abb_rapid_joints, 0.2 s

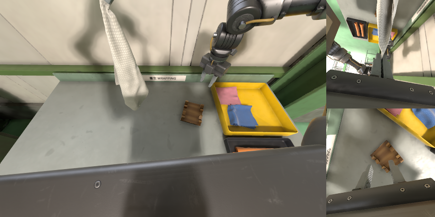R joints 120 34 -119 111 -70 19 37, 501 -258 212, 0 0 -100, -79 -61 -1, 40. L joints 129 37 -82 100 -59 49 91, 451 82 538, -3 -70 -71, 99 -9 5, 2. Torso joints 721. Base. Head -5 58. Camera 119 -6 602, 53 -5 -85, -9 -100 0
T_ROB_R: MoveAbsJ [120.1,33.7,-119.5,110.9,-69.9,18.8,36.6], vmax, fine, tool0;
T_ROB_R: g_MoveTo 40.4;
T_ROB_L: MoveAbsJ [128.8,36.7,-82.2,99.6,-59.1,48.5,91.2], vmax, fine, tool0;
T_ROB_L: g_MoveTo 2.0;
Set_torso [720.6];
Set_base [0.0,0.0,0.0];
Set_head [-5.1,58.0];

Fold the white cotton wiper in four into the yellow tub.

T_ROB_L: g_MoveTo 0.4;
Set_head [-5.2,57.9];
